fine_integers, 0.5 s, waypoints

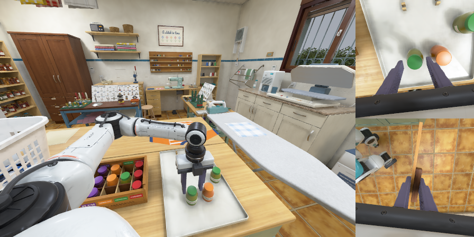R 339 -300 296, 0 -1 -100, 73 -69 0, 19. L 402 255 84, 0 0 -100, 84 -55 0, 58. Base. Head 46 25. Camera 135 66 543, 63 65 -42, 72 -70 0
33891,-30008,29610,28802,12426,-29,1924,40168,25529,8364,-27601,-14950,17,5838,0,0,0,7977,4294

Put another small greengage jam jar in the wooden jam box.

33867,-30010,29642,28795,12430,-23,0,40225,25494,7295,-27621,-14956,-18,1838,0,1,1,7952,4303
